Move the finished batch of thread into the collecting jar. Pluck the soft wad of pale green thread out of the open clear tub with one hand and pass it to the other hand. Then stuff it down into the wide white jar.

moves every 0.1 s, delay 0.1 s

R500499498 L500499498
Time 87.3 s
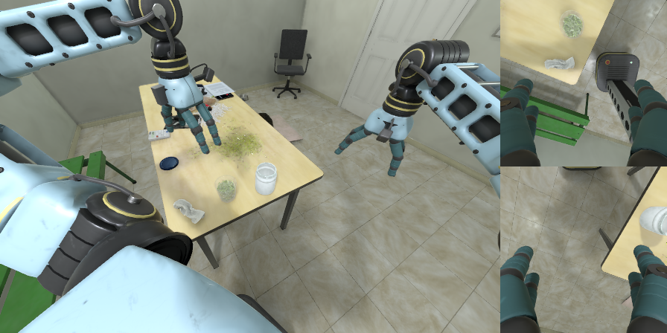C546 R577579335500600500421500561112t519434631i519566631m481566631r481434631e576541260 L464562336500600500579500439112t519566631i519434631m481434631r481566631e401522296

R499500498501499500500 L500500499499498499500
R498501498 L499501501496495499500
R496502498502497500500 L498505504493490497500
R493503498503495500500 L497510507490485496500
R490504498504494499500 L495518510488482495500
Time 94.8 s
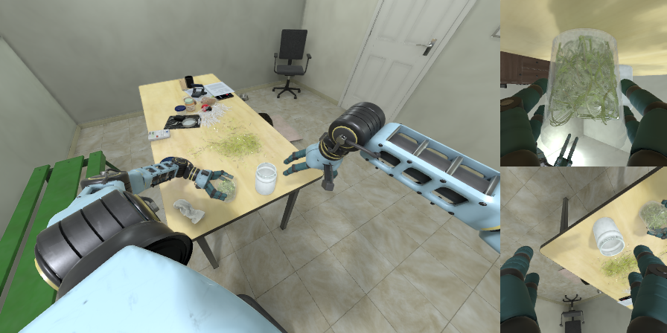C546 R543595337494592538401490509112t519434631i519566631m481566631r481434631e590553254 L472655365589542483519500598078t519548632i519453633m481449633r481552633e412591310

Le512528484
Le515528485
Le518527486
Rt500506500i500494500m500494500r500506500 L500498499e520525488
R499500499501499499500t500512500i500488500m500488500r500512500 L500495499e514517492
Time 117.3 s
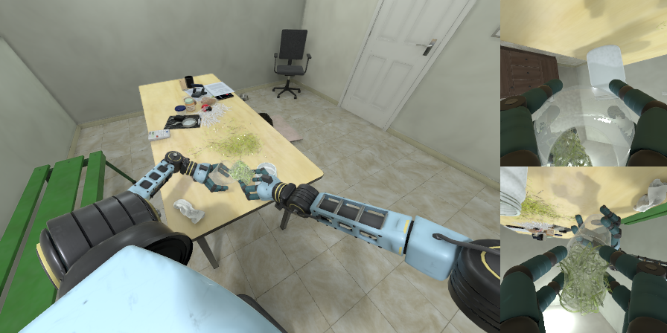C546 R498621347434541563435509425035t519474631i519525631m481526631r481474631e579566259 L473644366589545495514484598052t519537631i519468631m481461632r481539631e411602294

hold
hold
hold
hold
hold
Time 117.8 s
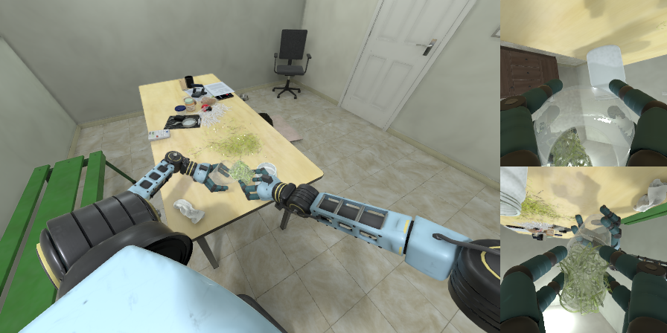C546 R498621347434541563435509425035t519474631i519525631m481526631r481474631e579566259 L473644366589545495514484598052t519537631i519468631m481461632r481539631e411602294

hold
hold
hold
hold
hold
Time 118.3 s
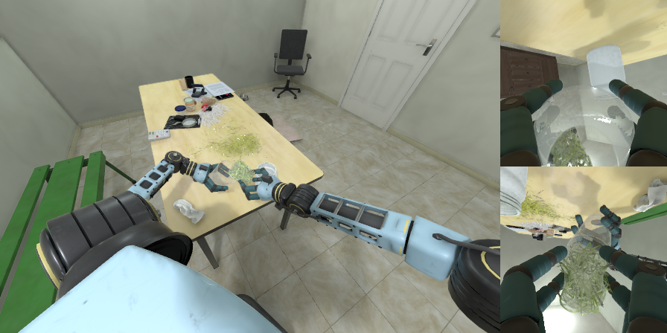C546 R498621347434541563435509425035t519474631i519525631m481526631r481474631e579566259 L473644366589545495514484598052t519537631i519468631m481461632r481539631e411602294

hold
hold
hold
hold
Rr500512498
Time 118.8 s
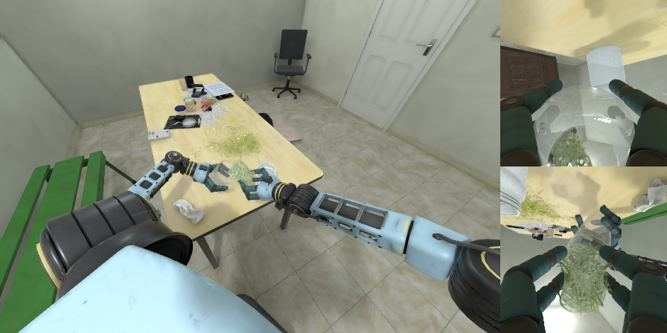C546 R498621347434541563435509425035t519474631i519525631m481526631r481474631e579566259 L473644366589545495514484598052t519537631i519468631m481461632r481539631e411602294

hold
hold
hold
Rr500513497
hold
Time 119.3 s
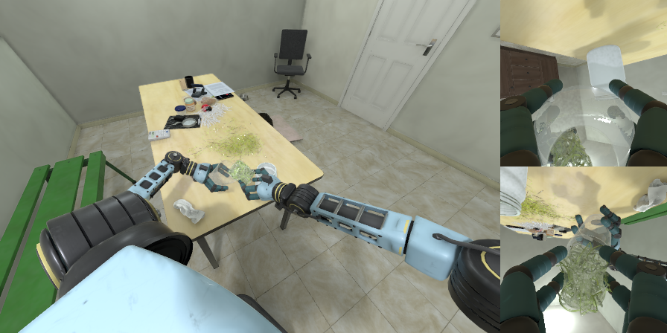C546 R498621347434541563435509425035t519474631i519525631m481526631r481473632e579566259 L473644366589545495514484598052t519537631i519468631m481461632r481539631e411602294

L501500498499500500500
Rr500513496 L502502498498501499500
L504507497496501498500
L507512497495502497500
L510517496494502497500
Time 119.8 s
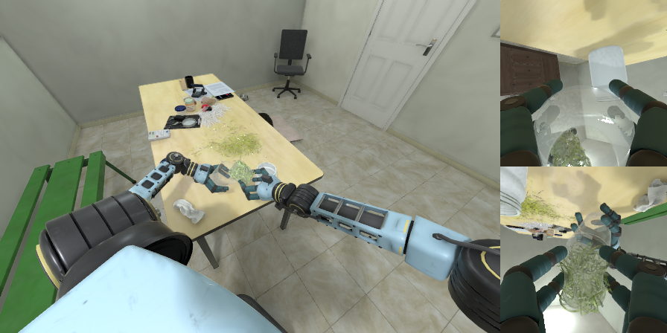C546 R498621347434541563435509425035t519474631i519525631m481526631r481474631e579566259 L474646365590543492515487598052t519537631i519468631m481461632r481539631e413603296

L513522495493502497500
L514524494493502497500
L513523495493502497500
L511518496493502498500
L508513497494502498500
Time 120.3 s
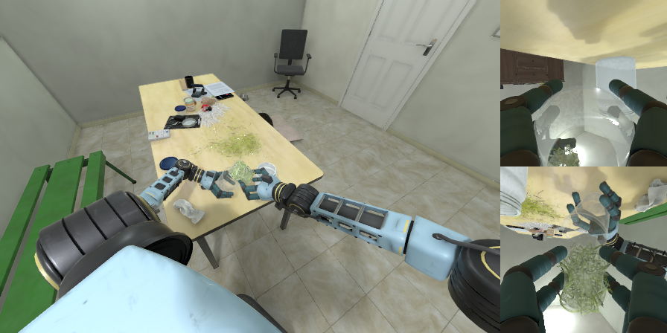C546 R498621347434541563434509425035t519474631i519525631m481526631r481474631e579566259 L479656364591537484518498598052t519537631i519468631m481461632r481539631e421606301

L505507497i500499500m500506500r500493500
Rm500488498 Lt500501500i500497500m500504500r500496500
Lt500502500i500494500m500501500r500499500
L500499499500500500500i500493500m500500499r500500499
Lr500499500
